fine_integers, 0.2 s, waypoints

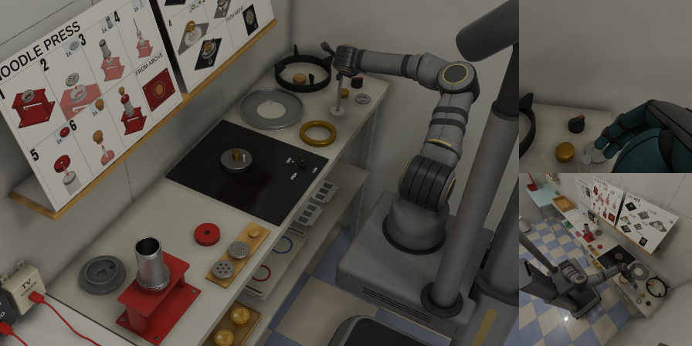R 446 -431 155, 48 -22 -85, -42 -91 0, 27, tips 13 19 104, 18 59 106, 4 59 105. Base. Camera -112 1009 1186, 37 -63 -69, -86 -51 0
44605,-43088,15520,28508,-6237,8119,2743,1254,1933,10446,1762,5928,10554,382,5943,10515,0,0,0

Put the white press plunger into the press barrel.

44974,-43219,14992,28504,-6240,8129,2794,1245,1861,10460,1763,5846,10505,379,5938,10518,-10,-26,0
